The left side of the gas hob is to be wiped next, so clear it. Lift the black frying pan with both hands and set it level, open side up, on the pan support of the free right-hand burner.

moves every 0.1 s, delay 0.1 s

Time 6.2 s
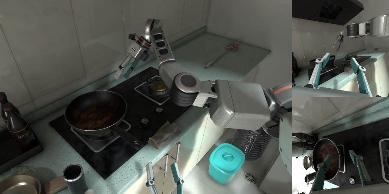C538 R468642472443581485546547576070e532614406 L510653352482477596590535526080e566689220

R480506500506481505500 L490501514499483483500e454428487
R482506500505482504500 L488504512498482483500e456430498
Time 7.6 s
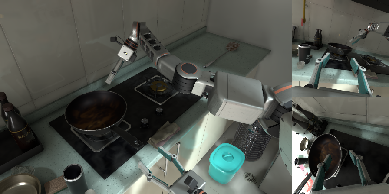C538 R455646471446578469502538593070e536614423 L503655362435501576576500565080e543658228

R486517494 L485501515
R478528489 L477501524
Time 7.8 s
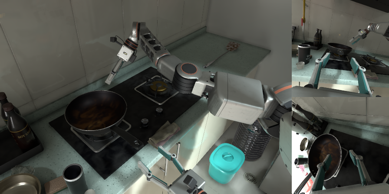C538 R454647471446578469502538593070e536614423 L502655363435501576576500565080e543657229

R474535487 L472501529
R475533487 L474500528
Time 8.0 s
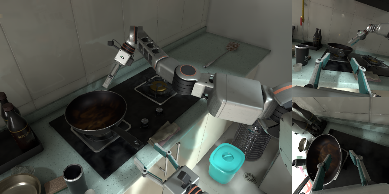C538 R450652469446579469502538593070e535616423 L498656367435501576576500565080e542657232

R479528489 L477500524
R484522492 L483500518
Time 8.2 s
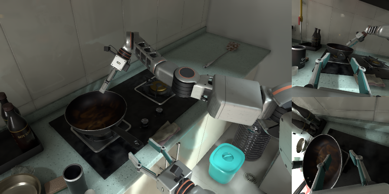C538 R446658467447579469502538593070e535619424 L494656372435501576576500565080e541656237

R489516494 L488500513
L493500508
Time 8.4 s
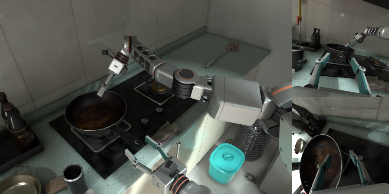C538 R443661465446579469502538593070e535621424 L491656375435501576576500565080e540656241

R497505499
hold
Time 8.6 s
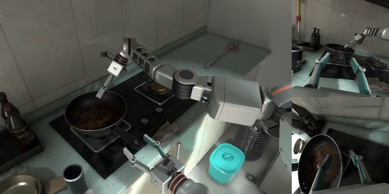C538 R442663465446579469502538593070e535622424 L490656376435501576576500565080e540655242

hold
R500500500
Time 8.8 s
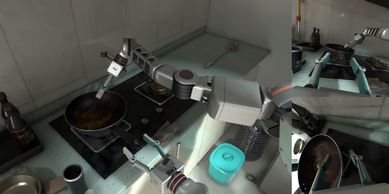C538 R442663465446578469502538593070e535622424 L490656377435501576576500565080e540655243

hold
R500500500500500500460 L500500500500500500460
R500500500500500500460 L500500500500500500460
R500500500500500500460 L500500500500500500460
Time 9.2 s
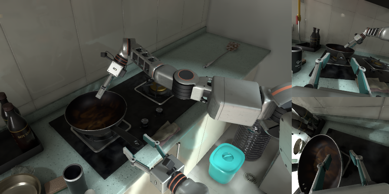C538 R442663465446578469502538593070e535622424 L490656377435501576576500565080e540655243

R500500500500500500460 L500500500500500500460
R500499500500500500460 L500500500500500500460
